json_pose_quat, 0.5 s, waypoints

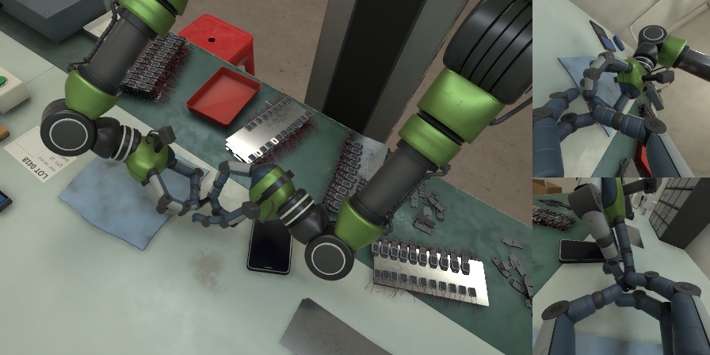R 427 -76 55, 5 92 -38, 91 12 41, 0, tips 0 -7 127, 12 14 134, -12 -2 126. L 396 -82 95, 25 -93 -25, -56 -35 75, 12, tips 0 -22 122, 12 -66 146, -12 -36 129. Camera 637 151 621, -49 -25 -84, -56 82 9
{"right": {"position": [0.427, -0.076, 0.055], "rotation": [0.284, -0.457, -0.693, -0.480], "gripper": 0.000, "thumb": [0.000, -0.007, 0.127], "index": [0.012, 0.014, 0.134], "middle": [-0.012, -0.002, 0.126]}, "left": {"position": [0.396, -0.082, 0.095], "rotation": [0.545, 0.773, -0.164, 0.281], "gripper": 0.012, "thumb": [0.000, -0.022, 0.122], "index": [0.012, -0.066, 0.146], "middle": [-0.012, -0.036, 0.129]}}

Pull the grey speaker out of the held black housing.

{"right": {"position": [0.426, -0.074, 0.054], "rotation": [0.284, -0.458, -0.692, -0.480], "thumb": [0.000, -0.001, 0.126], "index": [0.012, -0.005, 0.119], "middle": [-0.012, -0.004, 0.126]}, "left": {"position": [0.397, -0.083, 0.097], "rotation": [0.548, 0.770, -0.165, 0.282], "gripper": 0.022, "thumb": [0.000, -0.008, 0.136], "index": [0.012, -0.065, 0.147], "middle": [-0.012, -0.028, 0.129]}}
